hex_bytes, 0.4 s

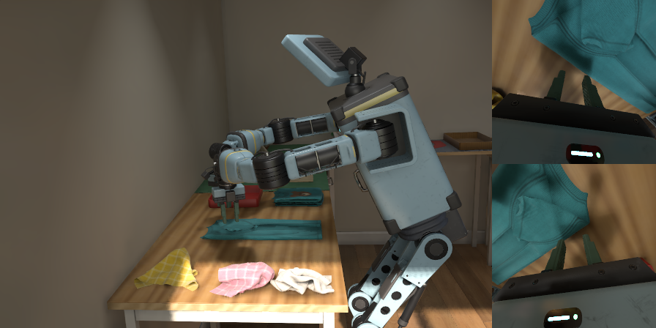R -119 566 1803, 0 100 -1, -84 0 54, 34. L -88 567 1621, 1 100 0, 97 -1 24, 34. Base. Camera 1430, -1 22 98, 100 6 0

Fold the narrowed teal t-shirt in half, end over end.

7FF87891F8028024C7B2099C583949817806B70B1F800800800
